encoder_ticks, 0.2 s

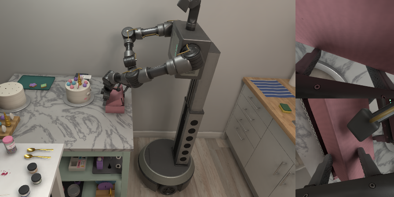R joints 78 8 -121 102 -60 -41 92, 481 -85 944, 40 0 -92, 92 1 40, 51. L joints 59 -7 -86 37 -48 -17 -60, 604 -45 880, 20 -27 -94, 4 96 -27, 90. Torso joints 938. Base. Camera 455 1387 1953, -11 -80 -59, -99 6 10
2940,2134,666,3204,1360,1582,3100,51,2720,1974,1069,2464,1500,1857,1360,90,938,0,0,2048

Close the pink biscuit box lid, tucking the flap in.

2922,2134,658,3186,1383,1566,3077,50,2720,1971,1067,2459,1497,1860,1357,90,937,0,0,2048
